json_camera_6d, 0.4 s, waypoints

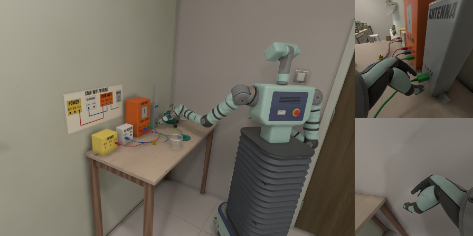R 587 -4 1634, -79 28 54, 48 -27 84, 17, tips 13 19 104, 13 60 105, 5 37 63. L -142 40 1617, -67 52 53, 47 -26 85, 17, tips 13 -19 104, 13 -60 105, 6 -37 62. Base. Camera 641, 7 -94 -33
{"right": {"position": [0.587, -0.004, 1.634], "rotation": [-0.380, -0.922, -0.076, 0.477, -0.266, 0.838], "gripper": 0.017, "thumb": [0.013, 0.019, 0.104], "index": [0.013, 0.060, 0.105], "middle": [0.005, 0.037, 0.063]}, "left": {"position": [-0.142, 0.040, 1.617], "rotation": [-0.576, -0.814, 0.068, 0.467, -0.260, 0.845], "gripper": 0.017, "thumb": [0.013, -0.019, 0.104], "index": [0.013, -0.060, 0.105], "middle": [0.006, -0.037, 0.062]}, "base": [0.000, 0.000, 0.000]}

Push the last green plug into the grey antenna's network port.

{"right": {"position": [0.587, -0.004, 1.634], "rotation": [-0.380, -0.922, -0.076, 0.477, -0.265, 0.838], "gripper": 0.016, "thumb": [0.012, 0.019, 0.104], "index": [0.013, 0.060, 0.105], "middle": [0.005, 0.037, 0.063]}, "left": {"position": [-0.030, -0.009, 1.536], "rotation": [-0.449, -0.878, 0.168, 0.670, -0.206, 0.714], "gripper": 0.017, "thumb": [0.012, -0.019, 0.104], "index": [0.013, -0.060, 0.105], "middle": [0.006, -0.037, 0.062]}, "base": [0.000, 0.000, 0.000]}
